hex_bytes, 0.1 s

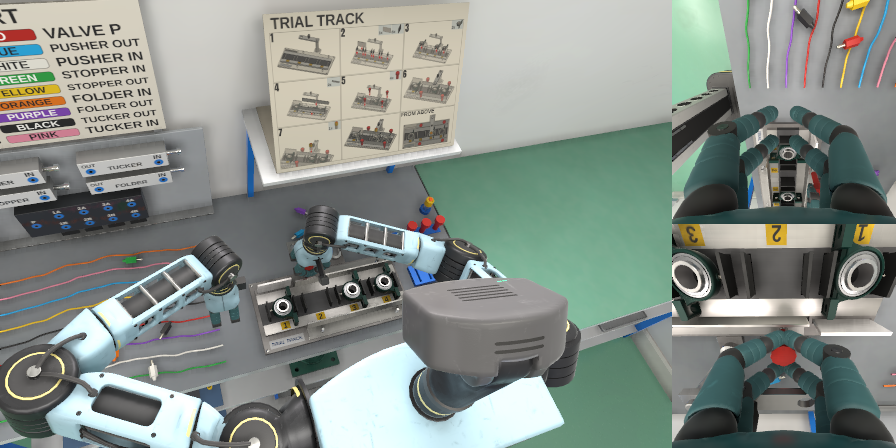R 89 1023 511, -2 100 8, -95 0 -31, 0, tips 19 -5 129, 19 5 130, -19 5 130, -19 -5 130. L -93 959 366, 0 100 0, -29 0 96, 11, tips 19 14 131, 19 -14 131, -19 -14 131, -19 14 131. Base. Camera 1107, 13 84 52, 99 -15 0

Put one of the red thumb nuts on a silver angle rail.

80180380E800800800FFF800800800800800800800800800800800800800800800800800800E63800800800800800800800800800800800800800800800
